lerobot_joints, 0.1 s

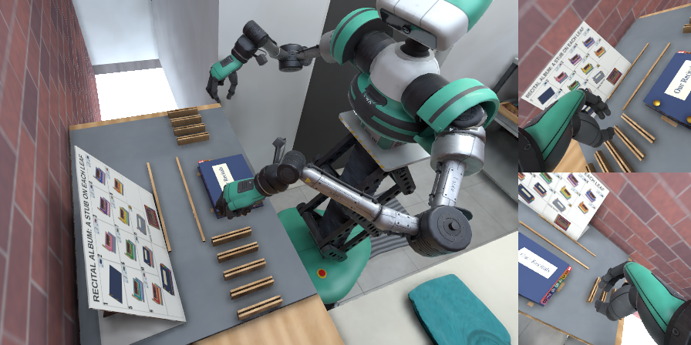R joints 26 47 -8 125 43 -96 31, 462 -268 235, -1 1 -100, 100 0 -1, 22, tips 15 28 124, 24 65 125, 7 65 125, -9 40 66, -22 39 59. L joints 67 47 -62 100 58 -66 25, 560 146 188, 0 0 -100, -92 40 0, 22, tips 15 -28 124, 23 -65 126, 7 -66 125, -10 -40 66, -22 -39 60. Torso joints 321. Base. Camera 756 578 868, -33 -59 -74, -92 38 11
{"right_j1.pos": 26.2, "right_j2.pos": 47.5, "right_j3.pos": -8.3, "right_j4.pos": 125.0, "right_j5.pos": 43.1, "right_j6.pos": -96.0, "right_j7.pos": 30.9, "right_grip.pos": 23, "right_thumb_x.pos": 15.1, "right_thumb_y.pos": 27.8, "right_thumb_z.pos": 124.1, "right_index_x.pos": 24.2, "right_index_y.pos": 64.7, "right_index_z.pos": 125.2, "right_middle_x.pos": 6.6, "right_middle_y.pos": 65.4, "right_middle_z.pos": 124.8, "right_ring_x.pos": -9.5, "right_ring_y.pos": 40.4, "right_ring_z.pos": 65.8, "right_little_x.pos": -21.7, "right_little_y.pos": 39.2, "right_little_z.pos": 59.2, "left_j1.pos": 66.6, "left_j2.pos": 47.1, "left_j3.pos": -62.3, "left_j4.pos": 99.7, "left_j5.pos": 58.1, "left_j6.pos": -66.2, "left_j7.pos": 25.3, "left_grip.pos": 23, "left_thumb_x.pos": 15.0, "left_thumb_y.pos": -28.3, "left_thumb_z.pos": 124.5, "left_index_x.pos": 23.5, "left_index_y.pos": -65.5, "left_index_z.pos": 125.8, "left_middle_x.pos": 6.6, "left_middle_y.pos": -65.7, "left_middle_z.pos": 125.1, "left_ring_x.pos": -10.2, "left_ring_y.pos": -40.2, "left_ring_z.pos": 65.7, "left_little_x.pos": -21.7, "left_little_y.pos": -39.4, "left_little_z.pos": 59.6, "t1.pos": 321.5, "forward.pos": 0.0, "left.pos": 0.0, "turn_left.pos": 0.0}

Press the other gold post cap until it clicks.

{"done": true}
